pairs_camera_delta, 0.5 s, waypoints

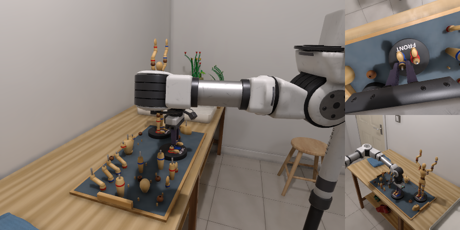R 11 111 926, -1 94 34, -36 32 -88, 18. Base. Camera 486, 1 -94 -34

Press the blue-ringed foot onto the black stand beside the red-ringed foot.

position x=-3 y=+5 z=+4 rotation rx=-0.6 ry=-0.6 rz=+1.4 grip=-18 | base forward=+0 left=+0 turn_left=+0.0
